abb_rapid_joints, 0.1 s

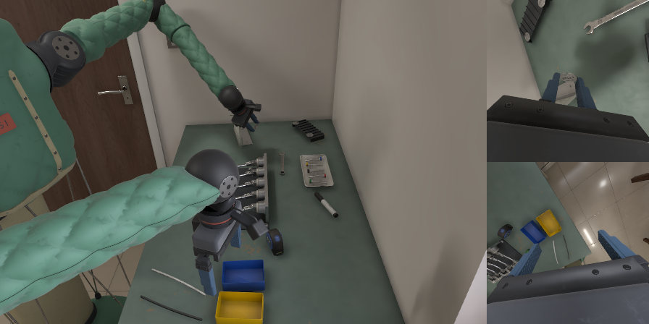R joints 94 40 -97 105 -89 84 -115, 764 -123 332, 0 0 -100, 0 -100 0, 110. L joints 35 98 -72 118 38 -63 31, 493 755 137, 22 52 -83, -20 -80 -56, 31. Torso joints 818. Base. Camera 1006 -537 883, -34 76 -56, 93 37 -6
T_ROB_R: MoveAbsJ [93.9,39.8,-97.4,104.7,-88.6,84.2,-115.3], vmax, fine, tool0;
T_ROB_R: g_MoveTo 110.0;
T_ROB_L: MoveAbsJ [35.0,97.8,-71.6,117.9,37.7,-62.7,30.7], vmax, fine, tool0;
T_ROB_L: g_MoveTo 31.2;
Set_torso [818.3];
Set_base [0.0,0.0,0.0];

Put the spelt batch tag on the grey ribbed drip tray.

T_ROB_L: MoveAbsJ [35.7,93.4,-68.1,109.5,47.4,-65.3,13.9], vmax, fine, tool0;
T_ROB_L: g_MoveTo 27.3;
Set_base [0.1,-0.1,0.0];
